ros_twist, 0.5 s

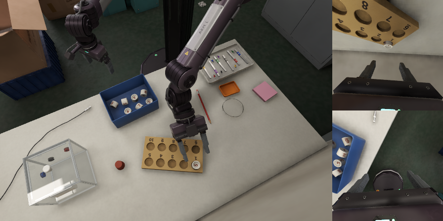R 551 -38 95, 0 0 -100, 0 -100 0, 110. L 697 490 103, 53 62 -57, -76 65 0, 67. Camera 863 489 745, -36 -23 -90, -49 87 -3

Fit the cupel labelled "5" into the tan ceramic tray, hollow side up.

right_twist: {linear: {x: 0.000, y: 0.000, z: 0.000}, angular: {x: 0.00, y: 0.00, z: 0.00}}
right_gripper: {position: 0.110}
left_twist: {linear: {x: -0.012, y: -0.015, z: 0.039}, angular: {x: 0.00, y: 0.00, z: 0.00}}
left_gripper: {position: 0.070}
